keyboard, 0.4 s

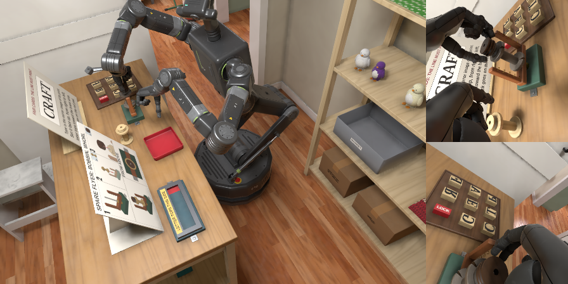R -482 860 1120, 0 100 0, -21 0 98, 51, tips 15 13 124, 24 80 125, 7 80 125, -10 40 66, -21 39 60. L -348 876 974, -28 93 -24, 82 10 -56, 72, tips 15 12 123, 15 -106 124, 6 -44 74, -10 -40 66, -21 -39 60. Base. Camera 1852, -6 75 66, 100 8 0

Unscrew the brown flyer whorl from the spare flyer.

R> q2 x10 thumb 0 5 0 index 0 -5 0 middle 0 -5 0 L> x1
